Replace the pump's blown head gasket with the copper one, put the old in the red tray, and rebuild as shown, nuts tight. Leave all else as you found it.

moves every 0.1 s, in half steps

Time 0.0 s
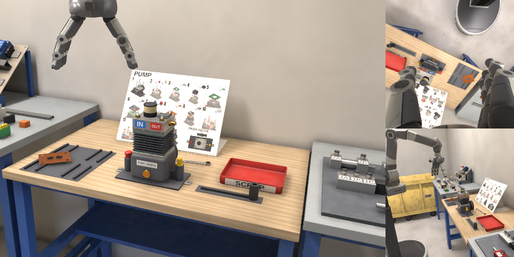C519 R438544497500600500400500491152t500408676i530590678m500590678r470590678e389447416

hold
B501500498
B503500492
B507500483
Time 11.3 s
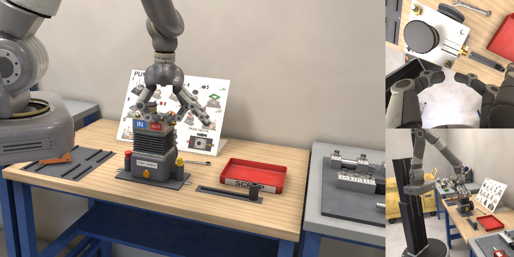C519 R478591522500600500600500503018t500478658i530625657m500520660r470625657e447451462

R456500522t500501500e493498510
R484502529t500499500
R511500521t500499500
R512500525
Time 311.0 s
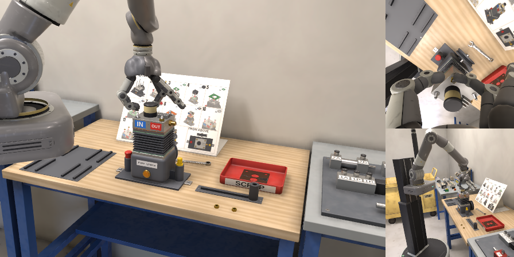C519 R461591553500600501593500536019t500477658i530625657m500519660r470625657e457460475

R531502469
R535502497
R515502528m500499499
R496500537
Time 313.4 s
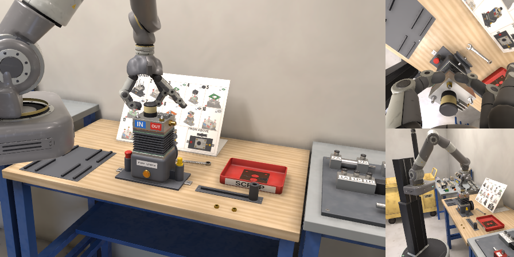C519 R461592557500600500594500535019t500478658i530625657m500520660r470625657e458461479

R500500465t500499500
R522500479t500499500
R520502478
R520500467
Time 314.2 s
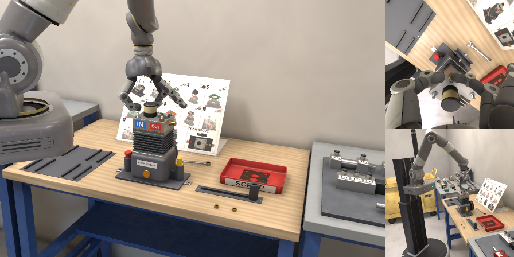C519 R463592553502600500593498537016t500478658i530625657m500517659r470625657e457460476

hold
R497498500m500501500
R493500507501500499500m500499500
R497500503
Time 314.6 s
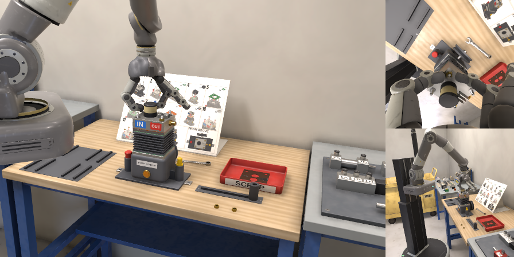C519 R465592551502600501594498535020t500478658i530625657m500521660r470625657e457459475

hold
hold
hold
R500496500499500504500
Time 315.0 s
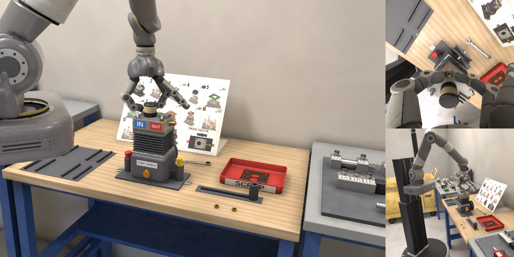C519 R464592551502600501593497536020t500478658i530625657m500521660r470625657e457459475

R503494500497494506500
R504496501497460503500
R503498500500430500500
R500500500500448500500
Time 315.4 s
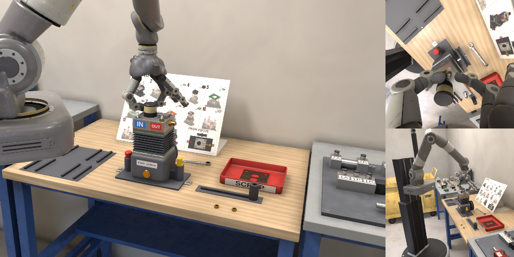C519 R465591552500600500579500561020t500478658i530625657m500521660r470625657e460461474

hold
R499500501
hold
hold
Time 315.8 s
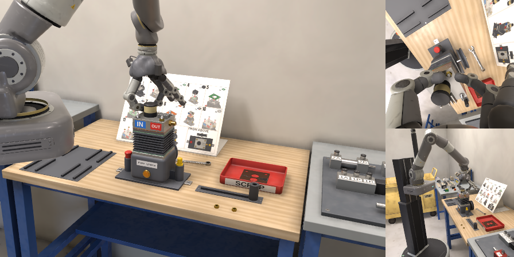C519 R465591552500600500575500567020t500478658i530625657m500521660r470625657e461461474

hold
Rt500504500m500495499
Rt500505500
Rm500495500
Rt500504500m500495500
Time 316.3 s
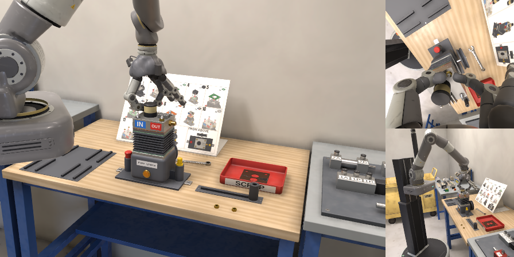C519 R465591552500600500575500566011t500481658i530625657m500516660r470625657e461461474

Rt500503500m500495500
Rt500503500m500495500
Rt500498500m500495500
Rt500506496i500497503m500489494r500497503
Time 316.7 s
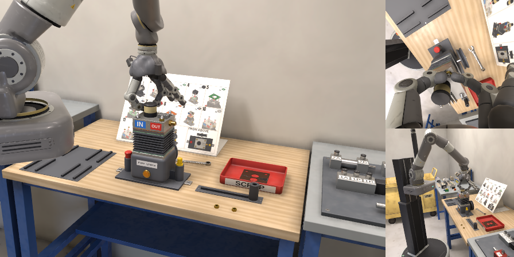C519 R465591552500600500575500566006t500482658i530625657m500512661r470625657e461461474

Rt500514491i500493506m500479485r500493506
Rt500520487i500493506m500471477r500493506
R499500499500502500500i500492506r500492506
R500500500500516500500t500521486i500492506m500469476r500492506e503500497
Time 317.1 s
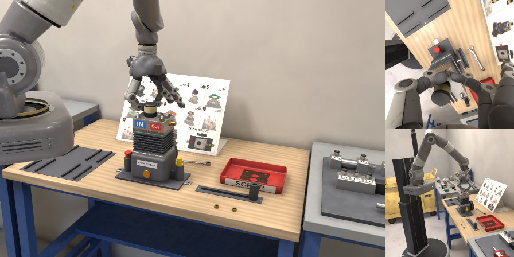C519 R465591552500600500577500564006t500483658i530616664m500512661r470616664e461461474

R500500500500530500500i500492506r500492506
R501500499500536500500i500492505r500492505
R500500500500536500500i500492505r500492505
R500500500500538500500i500492505r500493504
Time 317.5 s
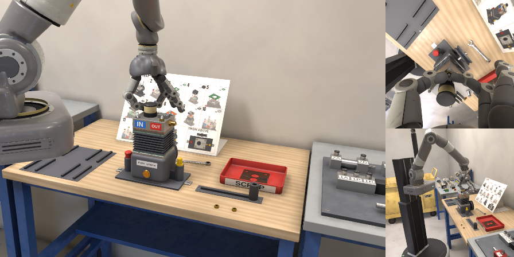C519 R465591552500600500591501541005t500484658i530606671m500512661r470606671e459461474

R500500500500538500500i500492505r500493504
R500500500501538499500
R500500500501538499500r500495502
R500500500500538500500
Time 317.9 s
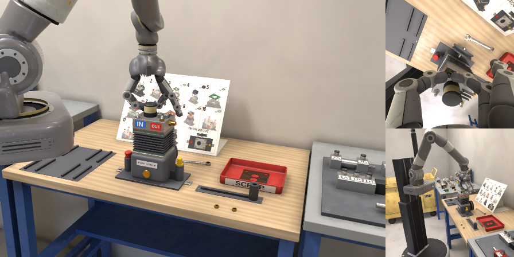C519 R465591551500600500599500513005t500484658i530599675m500512661r470599675e456459475

R500500500500536500500r500497501
R500500500500522500500r500496501
hold
hold
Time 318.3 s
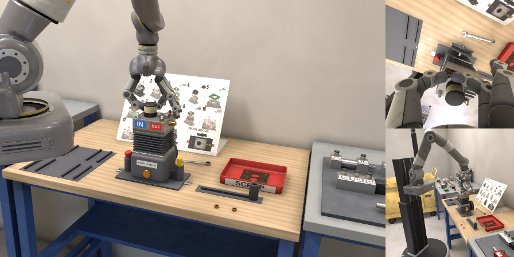C519 R465591551500600500600500500005t500484659i530599675m500512661r470596675e455458476

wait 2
Rt500511494m500482489r500499501
Rt500499500m500499500r500500501
Rt500498500m500501500r500499500
Rt500497500m500503500r500499500
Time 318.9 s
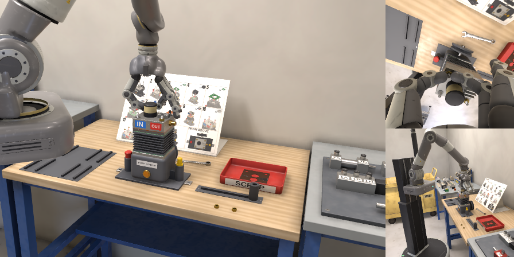C519 R465591551500600500600500500007t500482658i530599675m500512661r470596675e455458476

Rt500496500m500505500r500500499
Rt500496500i500507496m500506500r500506497
Rt500498499i500514491r500515492
Ri500514491m500502499r500523486
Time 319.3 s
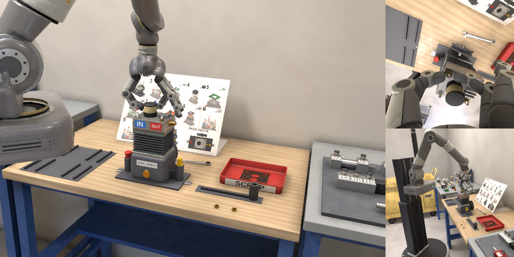C519 R465591551500600500600500500016t500479658i530608669m500518661r470606670e455458476

Ri500514490r500518488
Rt500501500i500513490r500513491
R500500500500478500500e511506494
R499500499500440500500i500505495r500504497
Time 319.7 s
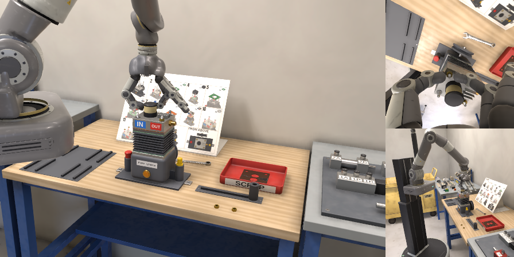C519 R465591552500600500599500514015t500480658i530623659m500518660r470624658e456459476

R501500499500416500500i500502498
R501500499500406500500e529514486
R500500500500428500500
R500500500500468500500
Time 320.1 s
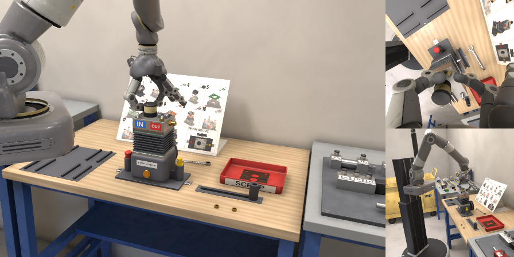C519 R465591551500600500575500566015t500480658i530624657m500518660r470624657e461462473

R499500501
hold
hold
Rt500504500m500496500
Rt500505500m500495500
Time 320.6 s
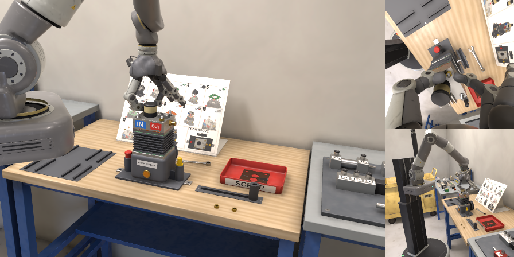C519 R465591552500600500575500567014t500481658i530624657m500517660r470624657e461462473

Rm500495500
Rt500499500m500495500
Rm500495500
Rt500504498i500499501m500494497
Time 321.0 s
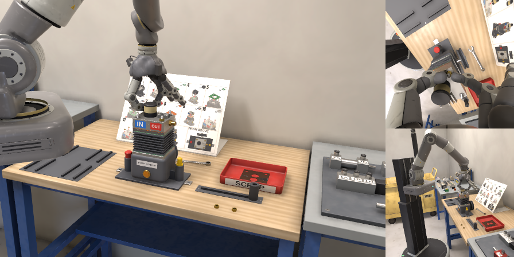C519 R465591552500600500575500566007t500482658i530624657m500512661r470624657e461462473

Rt500512493i500494505m500484489r500497503
Rt500519488i500493506m500474480r500493506
R500500500500502500500t500520486i500492506m500471477r500491507
R500500500500514500500t500522486i500492506m500469476r500492506
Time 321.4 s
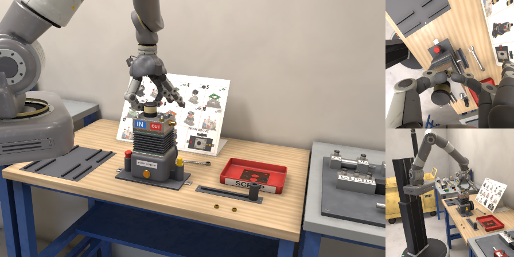C519 R465591552500600500575500566007t500482658i530617663m500513661r470618663e461462473

R500500500500526500500i500492506r500492506
R500500500500532500500i500492505r500492505
R500500500500534500500i500492505r500492505
R500500500500534500500i500492505r500492505
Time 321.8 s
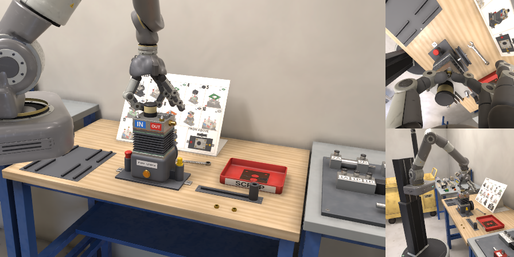C519 R465591552500600500588500548007t500483659i530607670m500513661r470608670e459461474

R500500500500534500500i500492505r500492505e494498503
R500500500500534500500i500492504r500493504
R500500500500532500500
R500500500500518500500
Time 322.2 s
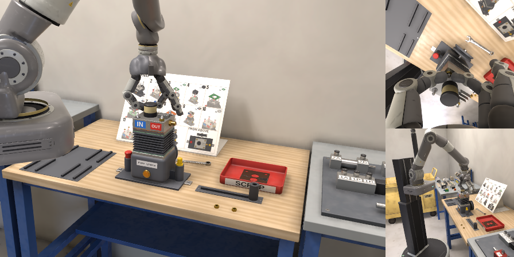C519 R465591552499600500597501524006t500483659i530598675m500513661r470600675e457460475

Ri500497501r500498501
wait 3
Rt500511493m500483489
Rt500500501m500499500
Rt500498500m500501500
Rt500497500m500503500
Rt500496500m500505500
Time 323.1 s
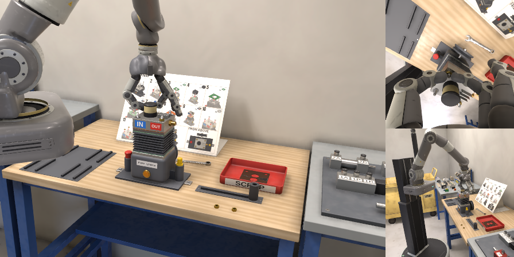C519 R465591552499600500598501522008t500482659i530595676m500513661r470598675e457460475

Rt500493499i500509496m500508500r500508496
Rt500495499i500517491r500515491
Rt500497499i500517490r500519487
Ri500516489m500501499r500516488
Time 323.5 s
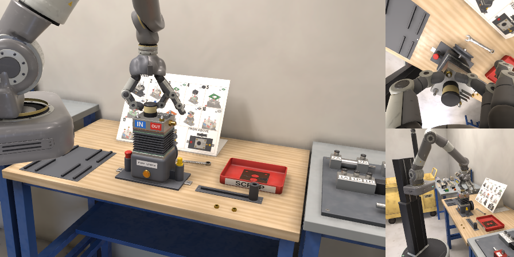C519 R465591552499600500598501522021t500476658i530609669m500521661r470612667e457460475

Ri500514490r500512491
R499492499i500510492r500507494
R499476499t500501500i500506495r500504497
R503454497500502500500t500501500r500502498
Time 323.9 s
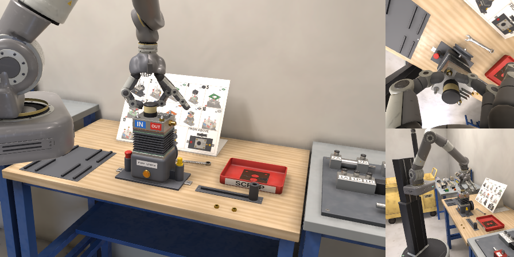C519 R465589551499600500598501522021t500476658i530623658m500521660r470623658e456459474

R510434492500506500500
R526440475500514500500
R552460450500526500500e478478456
R571486432500536500500e488486457
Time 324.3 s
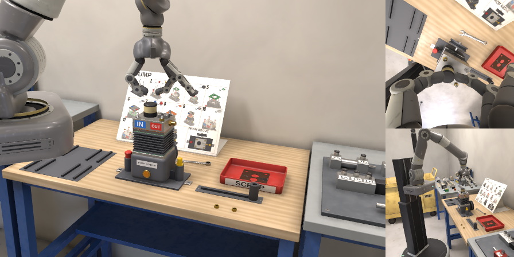C519 R471576545500600500599500510021t500477658i530625657m500521660r470624657e449453466

R575508427499540501500
R575518427499540501500
R576522429499540499500
R576522426499540499500
